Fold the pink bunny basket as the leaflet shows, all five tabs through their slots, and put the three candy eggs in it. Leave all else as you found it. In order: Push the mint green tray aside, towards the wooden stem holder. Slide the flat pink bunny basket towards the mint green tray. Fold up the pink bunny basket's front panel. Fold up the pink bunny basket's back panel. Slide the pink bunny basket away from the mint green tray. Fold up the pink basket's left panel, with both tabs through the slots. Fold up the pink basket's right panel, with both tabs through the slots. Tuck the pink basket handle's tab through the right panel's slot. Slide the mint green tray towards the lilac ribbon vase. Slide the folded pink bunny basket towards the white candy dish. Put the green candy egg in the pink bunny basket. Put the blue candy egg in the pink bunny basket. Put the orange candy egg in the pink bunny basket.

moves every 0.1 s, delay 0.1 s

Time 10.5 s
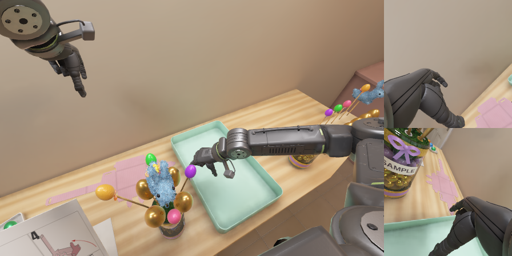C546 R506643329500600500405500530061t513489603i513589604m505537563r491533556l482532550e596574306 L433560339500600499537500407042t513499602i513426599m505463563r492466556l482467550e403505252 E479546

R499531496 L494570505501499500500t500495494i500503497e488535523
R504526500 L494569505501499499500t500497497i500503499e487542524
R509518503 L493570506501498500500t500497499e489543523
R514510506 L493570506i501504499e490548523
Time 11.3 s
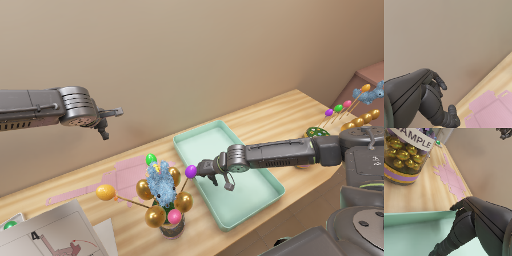C546 R510657329500600500405500530061t513489603i513590604m505537563r491533556l482532550e596578305 L429607344500600499540499408021t513485590i514439590m505463561r492466555l482467549e397531266 E479546

R534499518 L493570506e502555515
R534499517 L493570506501498500500e507550514
R534499517e507492495 L493570506e510550513
R534499517e509490493 L493569506e511557509
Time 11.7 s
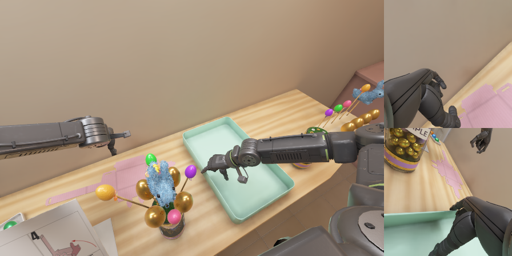C546 R523657336500600500405500530061t513489603i513590604m505537563r491533556l482532550e601572302 L426633347500600499542499409025t513487591i513435591m506463562r492466556l482467550e398552272 E479546

R534499517i499498500 L493569506501499500500
R533499516 L493566506
R528499513i499499500 L495547504501499500500
R521499510 L497525502
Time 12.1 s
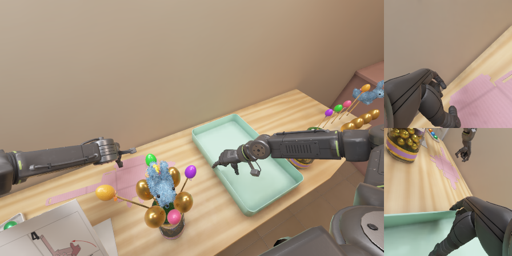C546 R534657342500600500405500530061t513489603i513588604m505537563r491533556l482532550e604569299 L424656349500600499543499410025t513487591i513435591m506463562r492466556l482467550e402570274 E479546

R513499506 L499507500
hold
hold
hold
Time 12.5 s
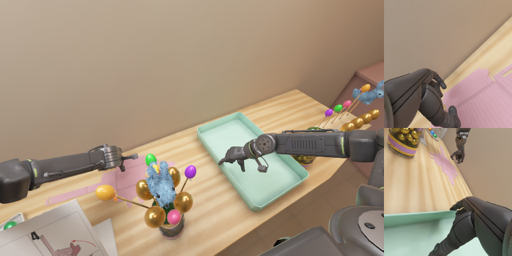C546 R539657344500600500405500530061t513489603i512589604m505537563r491533556l482532550e605569298 L423660349500600500543500410025t513487591i513435591m506463562r492466556l482467550e403572274 E479546

Ri500499500
Ri500498500
Ri500498501
Ri500501500
Ri500502500 L499499498
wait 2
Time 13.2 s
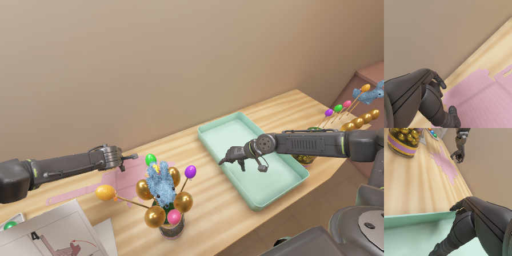C546 R539657344500600500405500530061t513489603i512589604m505537563r491533556l482532550e605569298 L423660349500600500543500410025t513487591i513435591m506463562r492466556l482467550e403572274 E479546

hold
R496486499
R491473499500501500500t500503501i500497501
R481467499500504500500t500508501i500492501
R470470498500509500500t500510498i500489497
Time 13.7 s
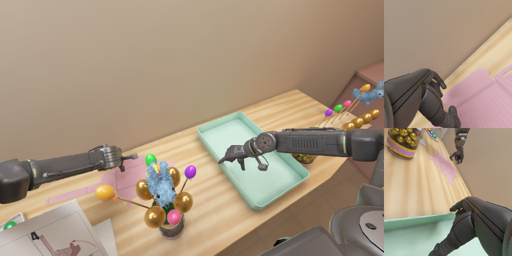C546 R537653344500600500405500530059t513491604i512587604m505537563r491533556l482532550e606567298 L423660349500600500543500410025t513487591i513435591m506463562r492466556l482467550e402572274 E479546

R457477497500515499500t500511492i500488491
R447484498500520500500t500511487i500488487 L499499499
R441491500500523500500t500510488i501490490
R438498503501524501500t500506497i500499500
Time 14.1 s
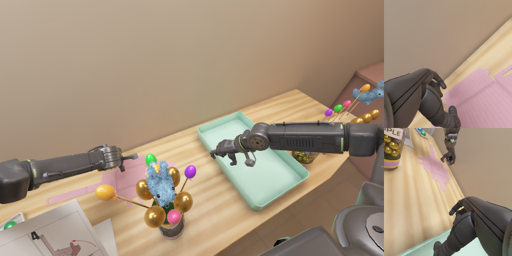C546 R526646344501600499410501543037t513505597i513572596m505537563r491533556l482532550e603567301 L423660349500600500543500410025t513487591i513435591m506463562r492466556l482467550e402572274 E479546

R438506506501525501500t500512498i501490497m501500498r500500498l500501498
R438514508501525501500t500503499i500498499m501500500r500500499l500501500e449535529
R438520510501525501500i500500498
R438522510501525501500t500498499i500503500m500500501l500500501
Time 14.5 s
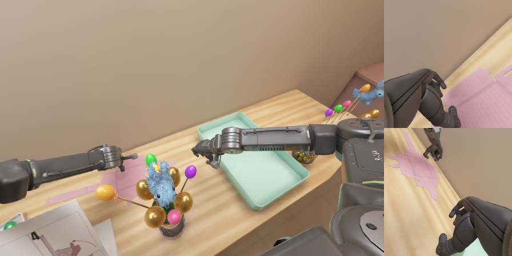C546 R505647346501600499425501566022t513515592i514562592m505537562r491533555l482533549e590577310 L423660349500600500543500410025t513487591i513435591m506463562r492466556l482467550e402572274 E479546

R438523511501525500500
R438523510501525500500
R438524510501525500500e425532506
R441522509501523500500e426526502
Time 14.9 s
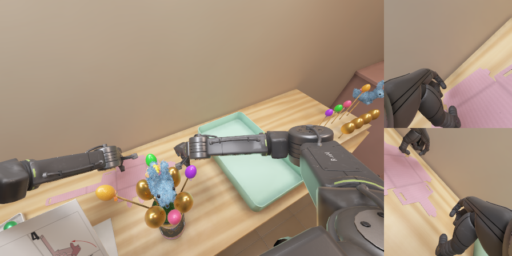C546 R482656350500600499449501586025t513514591i513565592m506537563r491533555l482533550e563592317 L423660349500600500543500410025t513487591i513435591m506463562r492466556l482467550e402572274 E479546

R458516505501516500500
R478509502501509500500
hold
hold
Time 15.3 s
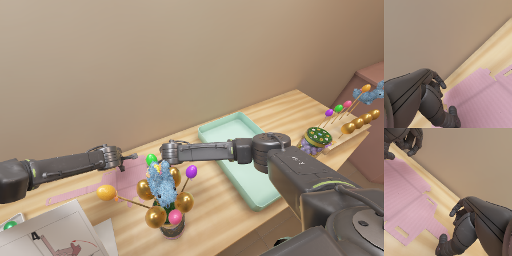C546 R470661352500600500465500594025t513514591i513565592m506537563r491533555l482533550e550596316 L424660349500600500543500410025t513487591i513435591m506463562r492466556l482467550e403572274 E479546

hold
hold
hold
hold
hold
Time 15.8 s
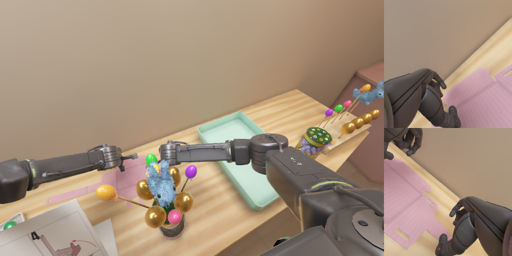C546 R469661352500600500465500594025t513514591i513565592m506537563r491533555l482533550e550596316 L423660349500600500543500410025t513487591i513435591m506463562r492466556l482467550e403572274 E479546

R501499500
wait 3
R501507499
R500514499
R500520499
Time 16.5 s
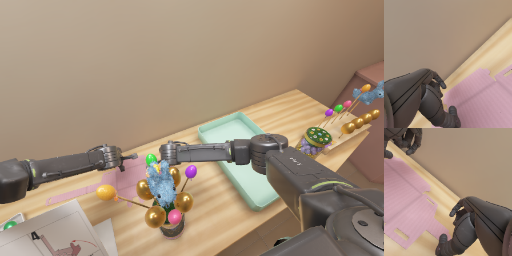C546 R469662352500600500465500594025t513514591i514565592m506537563r491533555l482533550e550596316 L423660349500600500543500410025t513487591i513435591m506463562r492466556l482467550e403572274 E479546

R500521500
R500517500
R500512499
R501509499
